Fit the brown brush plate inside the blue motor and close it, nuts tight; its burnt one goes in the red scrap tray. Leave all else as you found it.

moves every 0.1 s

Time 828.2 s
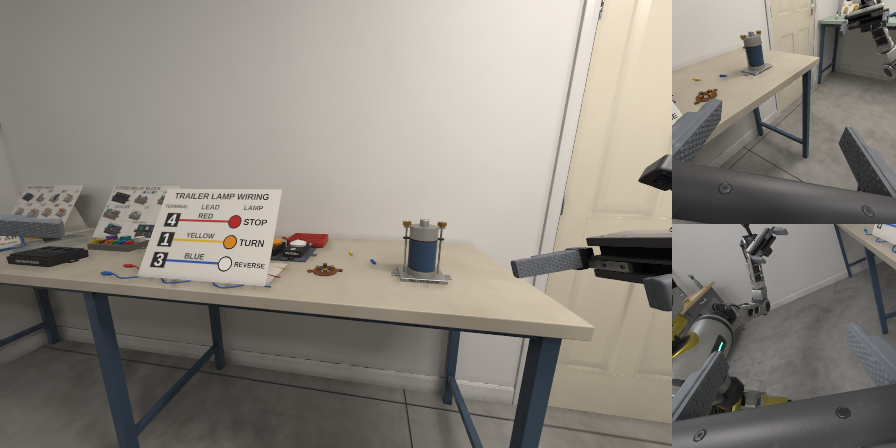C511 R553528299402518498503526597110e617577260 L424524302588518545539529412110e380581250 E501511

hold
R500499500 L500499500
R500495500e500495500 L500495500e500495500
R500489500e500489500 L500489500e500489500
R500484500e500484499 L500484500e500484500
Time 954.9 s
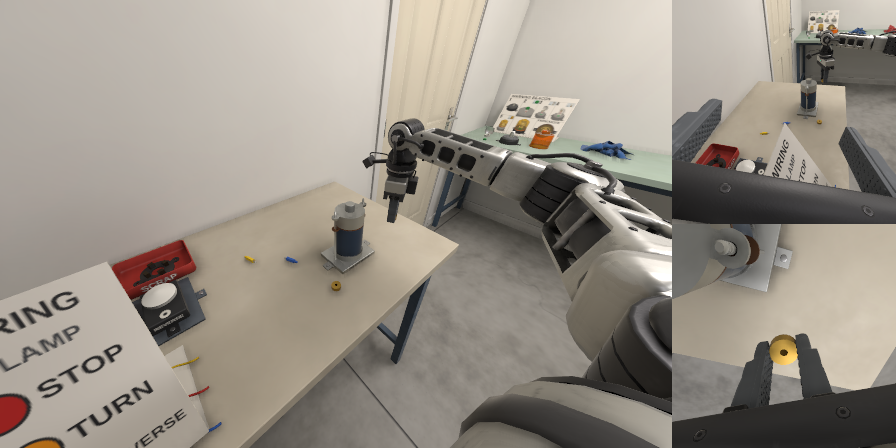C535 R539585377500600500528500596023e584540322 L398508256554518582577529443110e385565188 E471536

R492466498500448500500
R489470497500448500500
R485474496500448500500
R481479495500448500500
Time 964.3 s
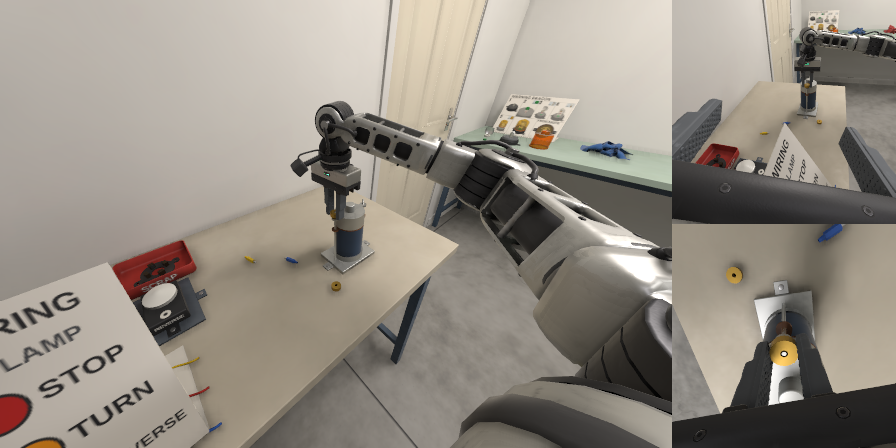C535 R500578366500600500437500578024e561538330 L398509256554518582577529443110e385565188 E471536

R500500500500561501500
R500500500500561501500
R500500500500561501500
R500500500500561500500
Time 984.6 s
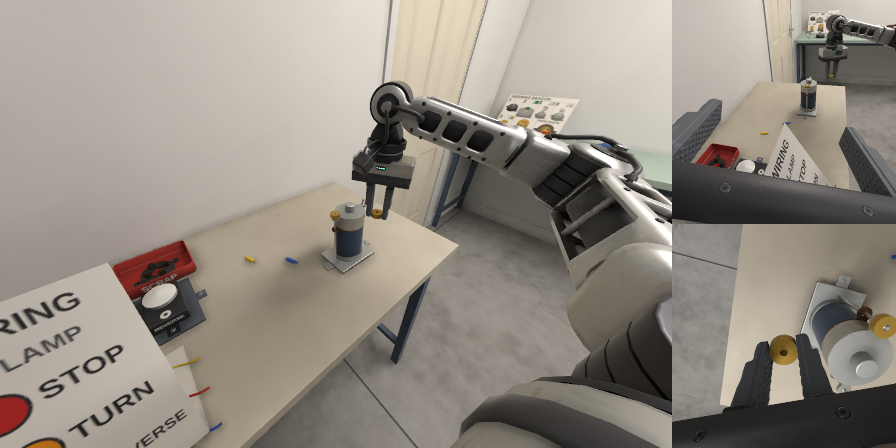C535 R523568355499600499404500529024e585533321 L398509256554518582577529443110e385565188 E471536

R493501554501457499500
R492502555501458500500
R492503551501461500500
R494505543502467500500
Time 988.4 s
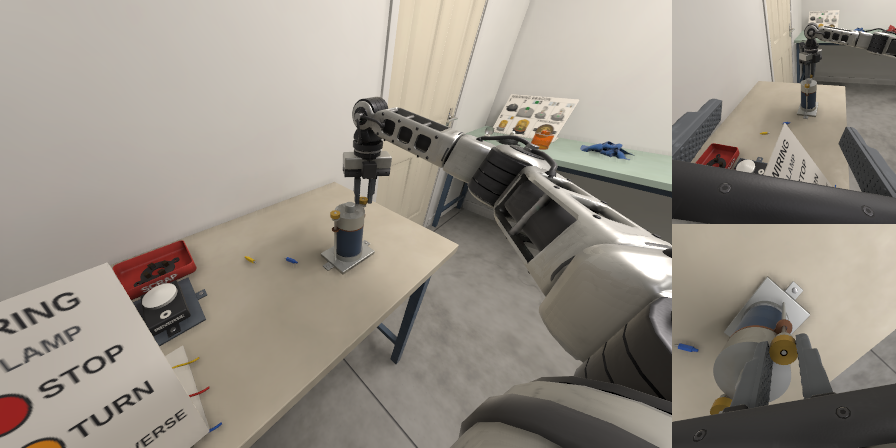C535 R519578382500600500600500498024e566536329 L398509256554518582577529443110e385565188 E471536

R500501500500559500500
R500501500500559500500
R500501500500559500500
R500501500500559500500
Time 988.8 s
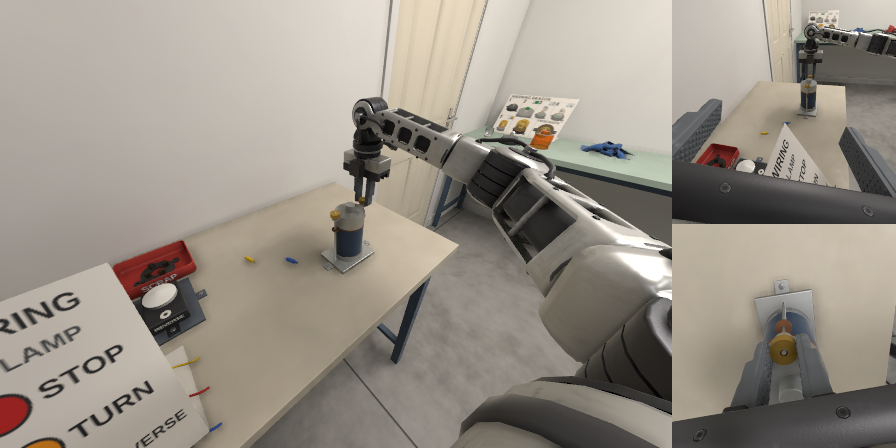C535 R519578382500600500563500422024e566537329 L398509256554518582577529443110e385565188 E471536

R500501500500559500500
R500501500500559500500
R500501500500559500500
R500501500500555500500
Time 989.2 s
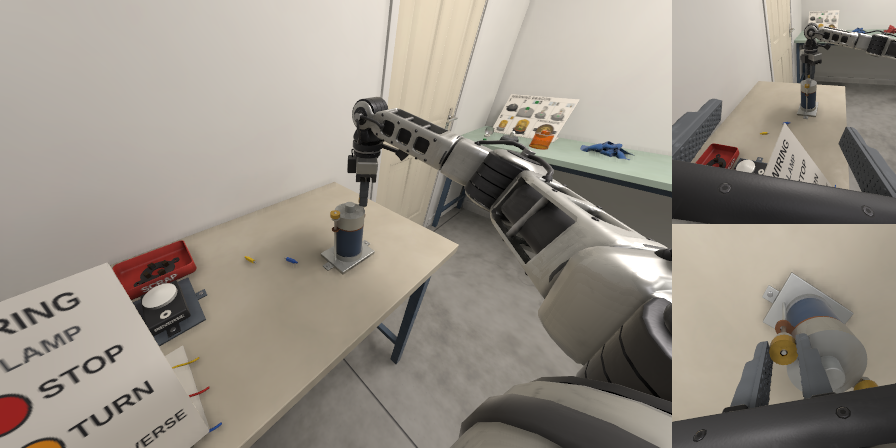C535 R519578382500600500481500402024e565538329 L398509256554518582577529443110e385565188 E471536

R500501500500535500500
R500501500500514500500
hold
hold
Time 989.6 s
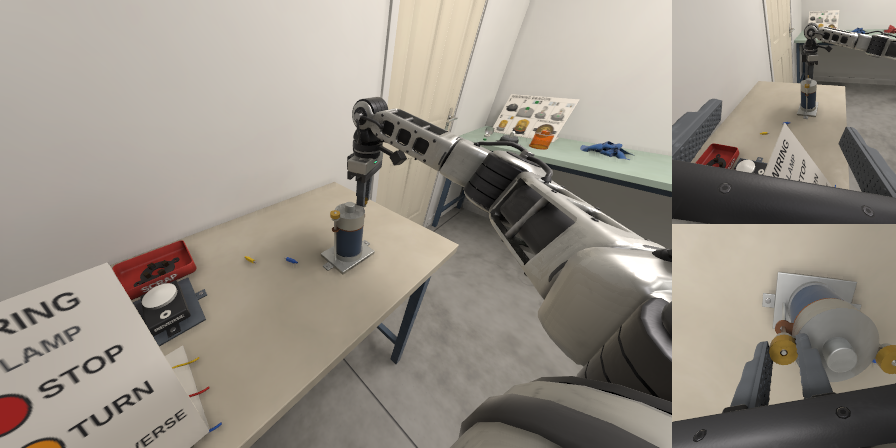C535 R519578382500600500451500413024e565538329 L398509256554518582577529443110e385565188 E471536

R500501500500499500511
hold
hold
hold
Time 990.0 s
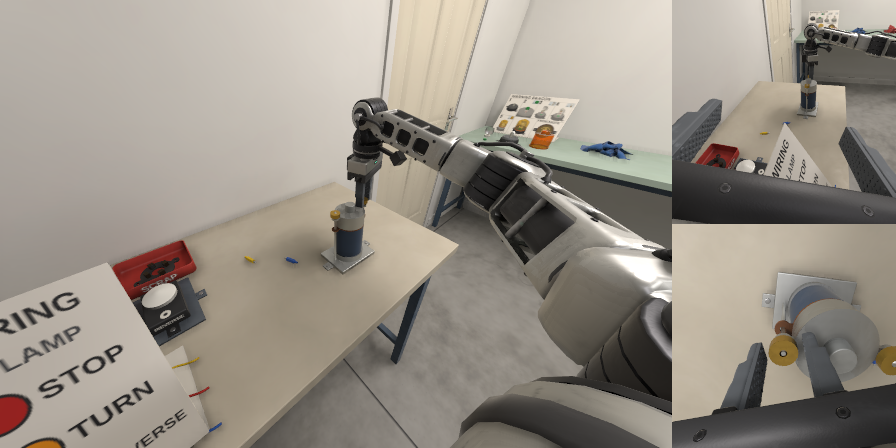C535 R519578382500600500452500413035e565538329 L398509256554518582577529443110e385565188 E471536

R500499500500496500500
R500500500500475500500
R500500500500453500500
R500500500500442500500
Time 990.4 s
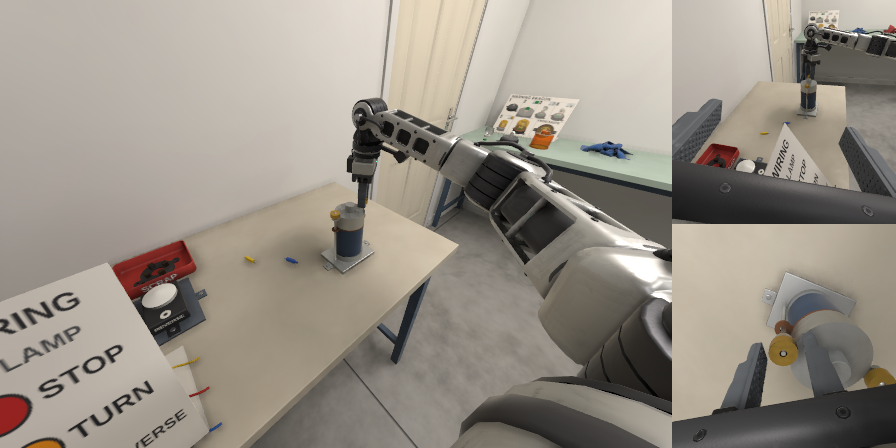C535 R519578382500600500485500401035e565538329 L398509256554518582577529443110e385565188 E471536

R500499500500439500500
R500499500500439500500
R500500500500439500500
R500500500500439500500
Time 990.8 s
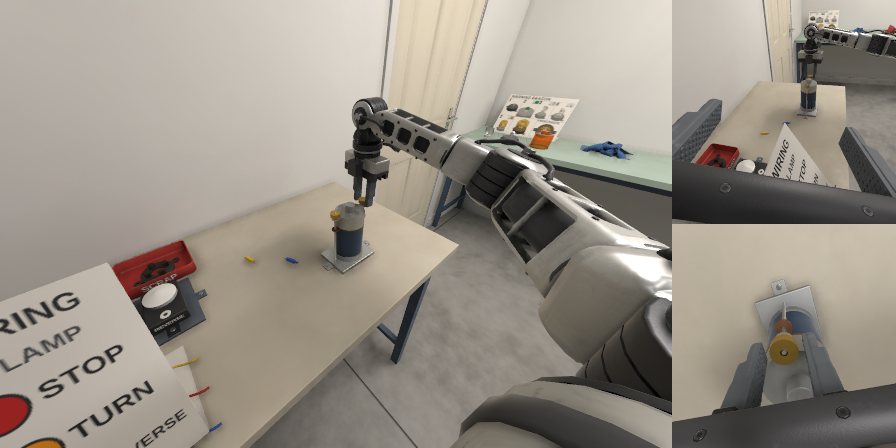C535 R519578382500600500568500426035e566537329 L398509256554518582577529443110e385565188 E471536

R500500500500439500500
R500500500500439500500
R500500500500439500500
R500500500500439500500
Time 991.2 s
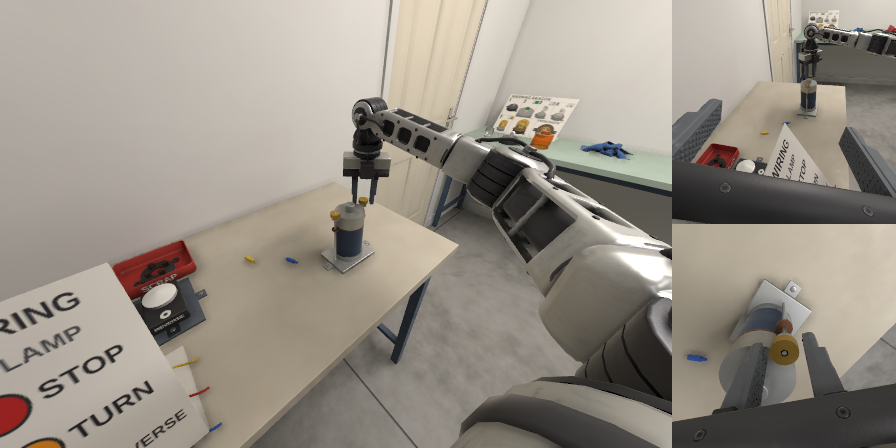C535 R519578382500600500600500507035e566537329 L398509256554518582577529443110e385565188 E471536

R500500500500440500500
R500500500500440500500
R500500500500439501500
R500500500500439501500
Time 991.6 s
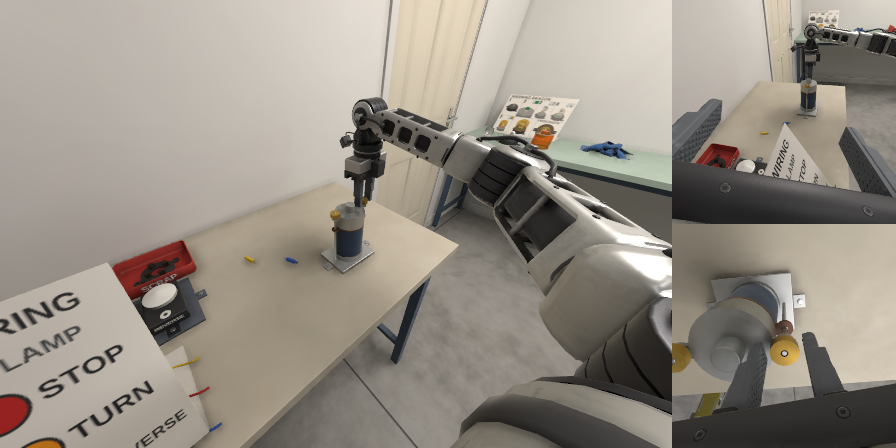C535 R519578382500600500557500582035e566536329 L398509256554518582577529443110e385565188 E471536

R500500500500439500500
R500500500500439499500
R500500500500439500500
R500500500500439500500
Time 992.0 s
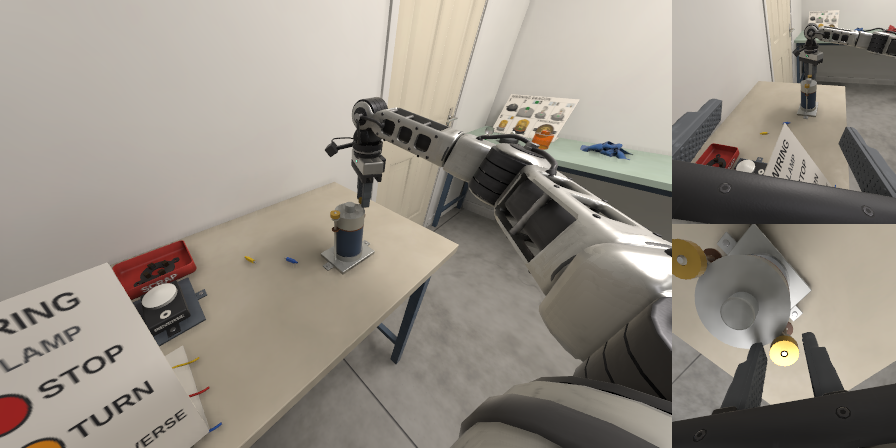C535 R519578382500600500471500596035e566535329 L398509256554518582577529443110e385565188 E471536

R500499500500439500500
R500499500500439500500
R500500500500444500466
R500500500500464500500
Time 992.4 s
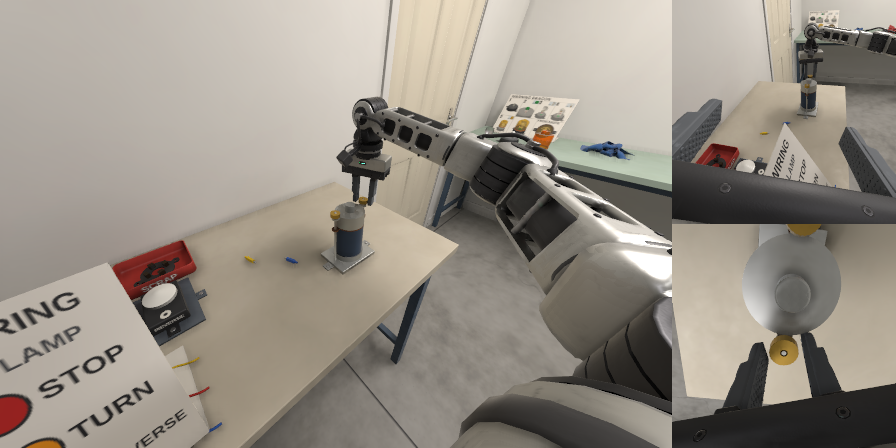C535 R519578382500600500408500539024e566535329 L398509256554518582577529443110e385565188 E471536

hold
hold
R500500500500504500500
R500500500500525500500
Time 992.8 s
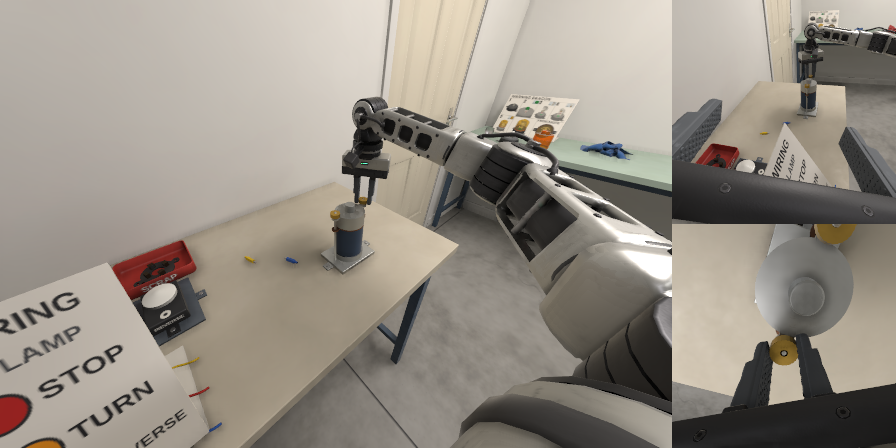C535 R519578382500600500405500530024e566535329 L398509256554518582577529443110e385565188 E471536

R500500500500548500500
R500500500500559500500
R500500500500560500500
R500500500500561500500
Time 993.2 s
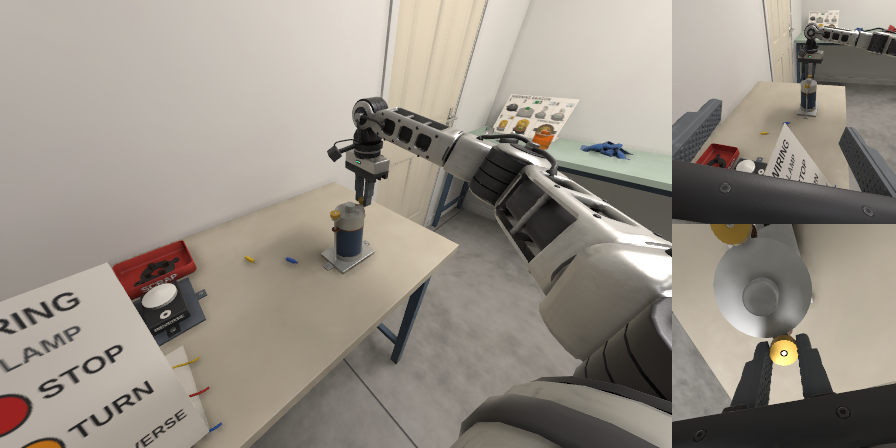C535 R519578382500600500453500588024e566536329 L398509256554518582577529443110e385565188 E471536

R500500500500561500500
R500500500500561500500
R500500500500561500500
R500500500500561500500
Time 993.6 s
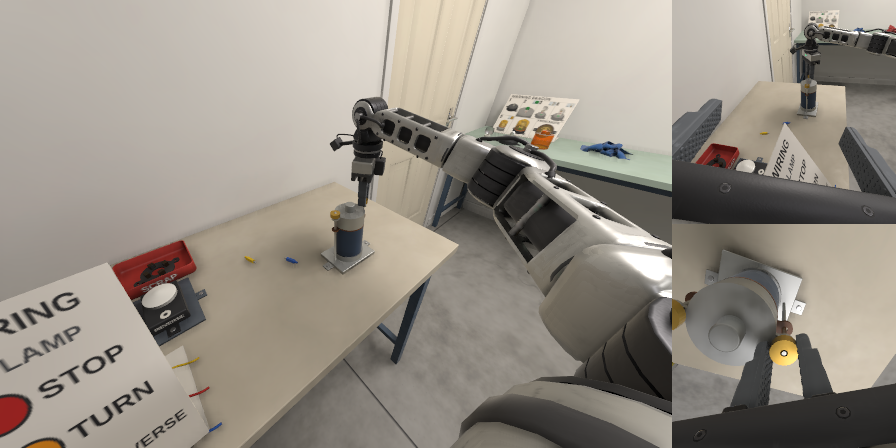C535 R519578382500600500540500592024e566536329 L398509256554518582577529443110e385565188 E471536

R500500500500561500500e501497500
R500500500500561500500
R500500500500561500500
R500500500500561500500
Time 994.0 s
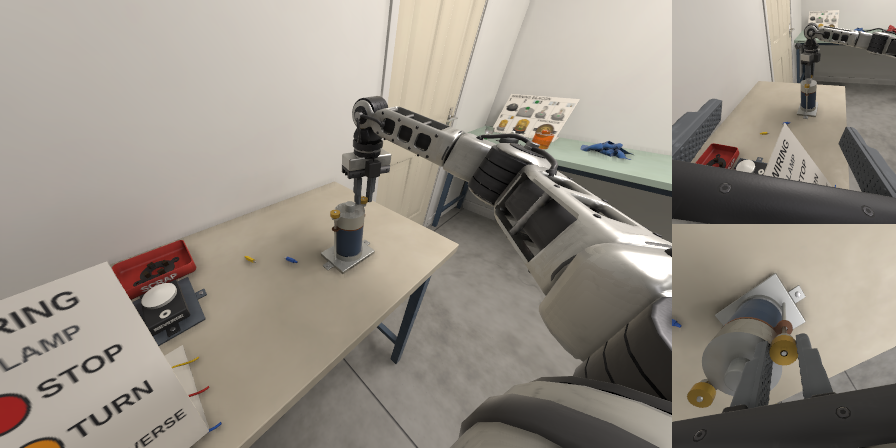C535 R519577382500600500597500526024e566535329 L398508256554518582577529443110e385565188 E471536

R500500500500561500500
R500500500500561500500
R500500500500561500500
R500500500500561500500
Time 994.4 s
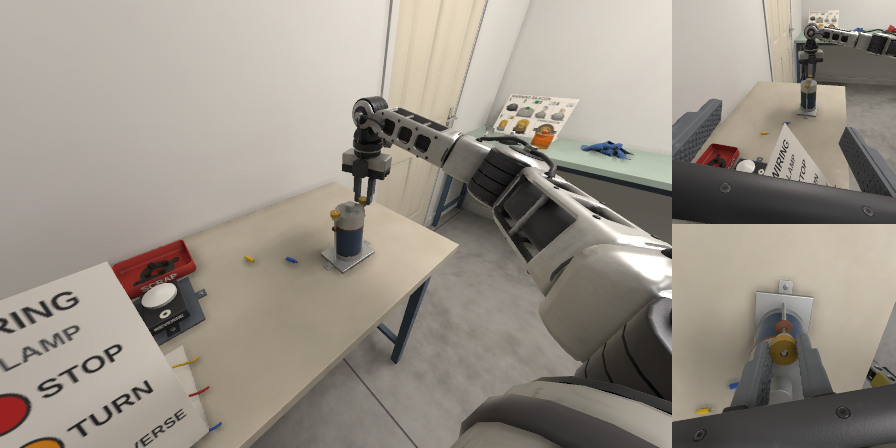C535 R519577382500600500580500440024e566536329 L398508256554518582577529443110e385565188 E471536

R500500500500561500500
R499500500500561500500
R499500500500561500500
R499500500500561500500
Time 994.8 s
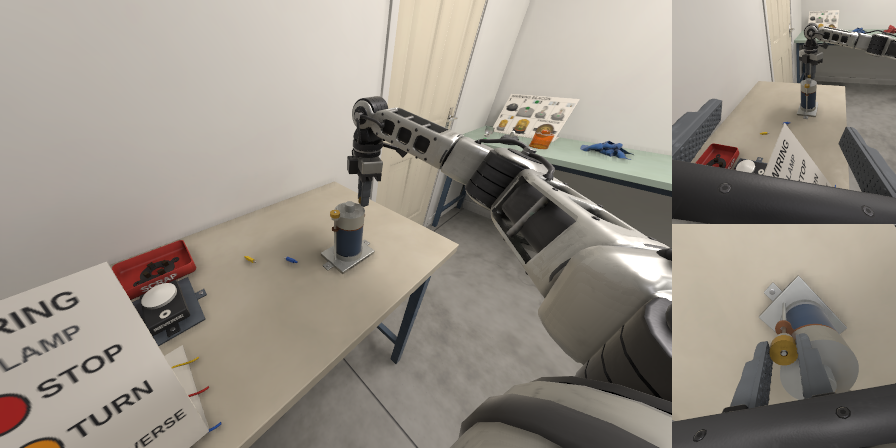C535 R519577382500600500503500400024e565537329 L398508256554518582577529443110e385565188 E471536

R500500500500557500500
R500500500500536500500
hold
R499500500500502500500
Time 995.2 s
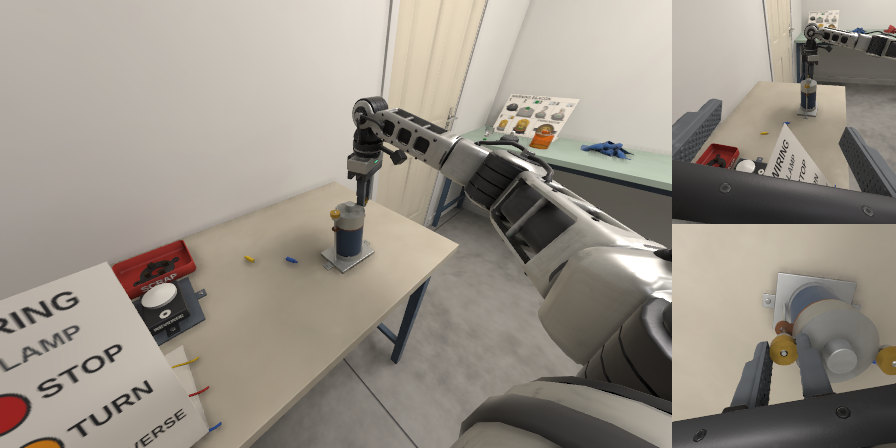C535 R519577382500600500451500413024e565538329 L398508256554518582577529443110e385565188 E471536

hold
hold
R500500500500500500510
hold
hold
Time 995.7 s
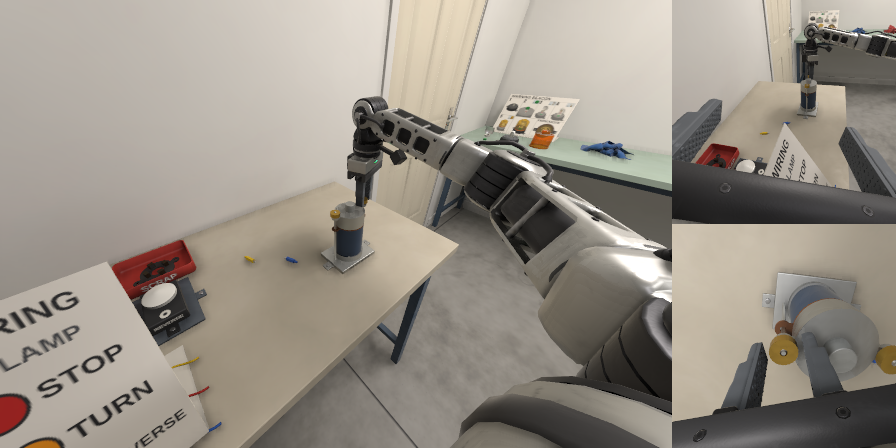C535 R519577382500600500451500413034e565538329 L398508256554518582577529443110e385565188 E471536

hold
R500500500500496500500
R500500500500475500500
R500500500500453500500
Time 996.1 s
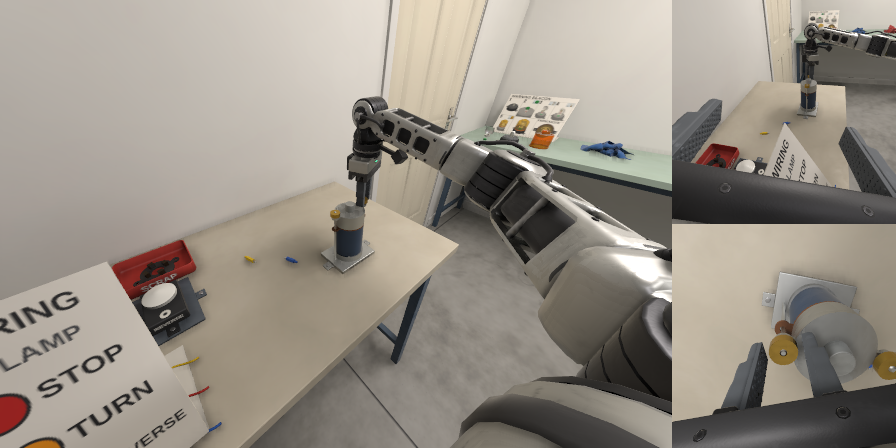C535 R519577382500600500464500407034e565538329 L398508256554518582577529443110e385565188 E471536

R500500500500442500500
R500500500500439500500
R500500500500439500500
R500500500500439500500
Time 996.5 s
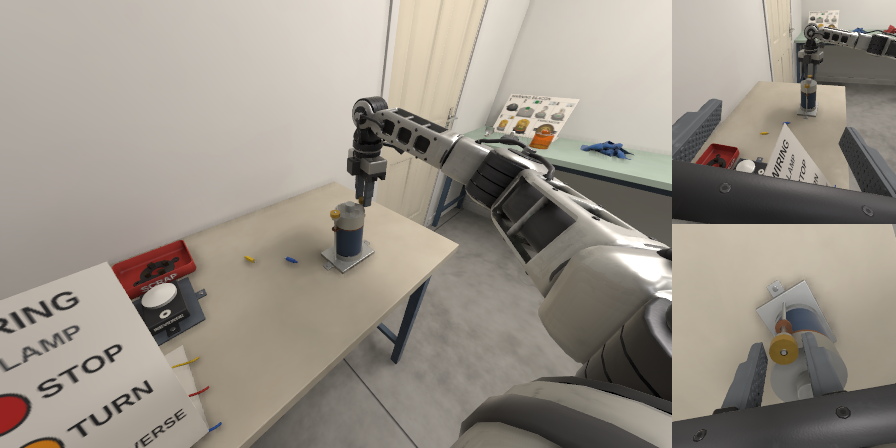C535 R519577382500600500549500413034e566537329 L398508256554518582577529443110e385565188 E471536

R500500500500439500500
R500500500500439500500
R500500500500439500500
R500500500500439500500
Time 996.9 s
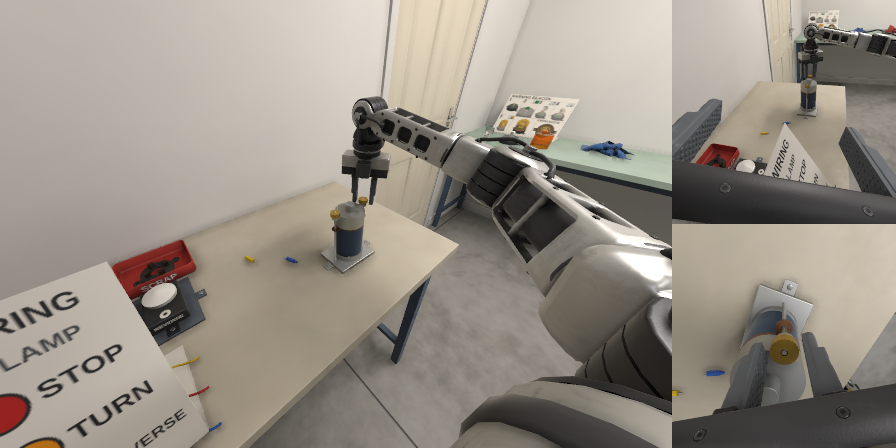C535 R519577382500600500599500484034e566536329 L398508256554518582577529443110e385565188 E471536

R500500500500439500500
R500500500500439500500
R500500500500440500500
R500500500500440501500
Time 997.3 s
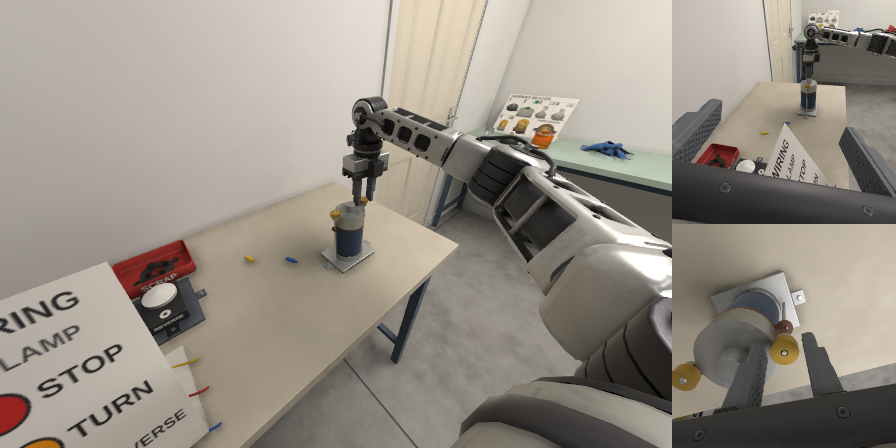C535 R519578382500600500574500567034e566536329 L398508256554518582577529443110e385565188 E471536

R500500500500439501500
R500500500500439500500
R500500500500439500500
R500500500500439500500
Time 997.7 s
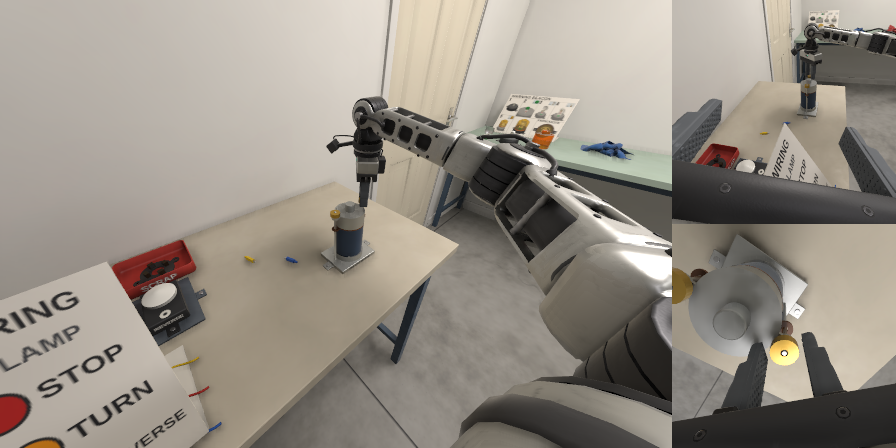C535 R519577382500600500494500600034e566535329 L398508256554518582577529443110e385565188 E471536

R500500500500439500500
R500500500500439500500
R500500500500439500500
R500500500500443500466
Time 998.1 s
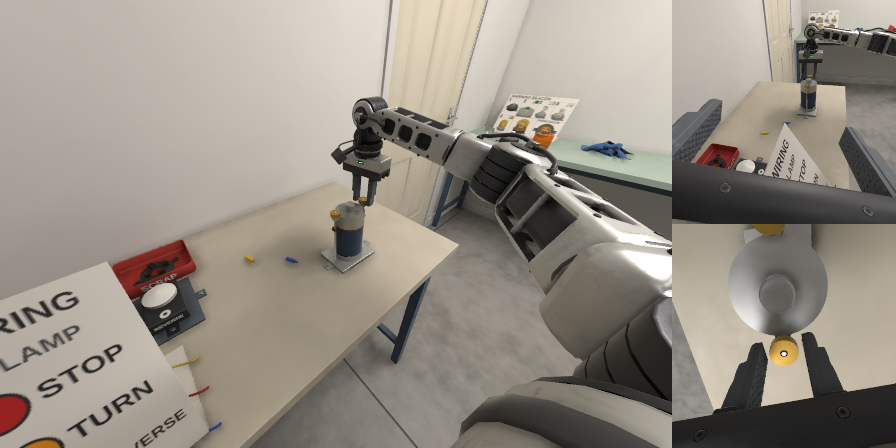C535 R519578382500600500418500557034e566535329 L398508256554518582577529443110e385565188 E471536

R500500500500464500500
R500500500500487500500
hold
R500500500500504500500
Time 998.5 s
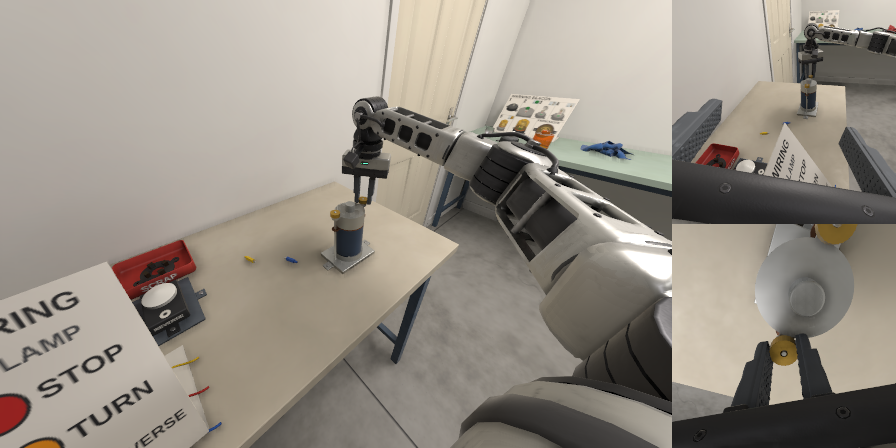C535 R519578382500600500404500529023e566535329 L398508256554518582577529443110e385565188 E471536

R500500500500525500500
R500500500500548500500
R500500500500559500500
R500500500500560500500
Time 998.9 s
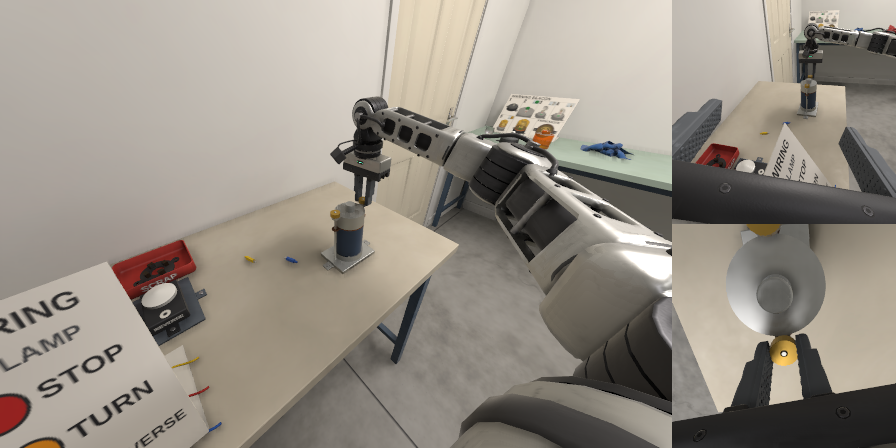C535 R519578382500600500435500576023e566535329 L398508256554518582577529443110e385565188 E471536

R500500500500561500500
R500500500500561500500
R500500500500561500500e501497500
R500500500500561500500
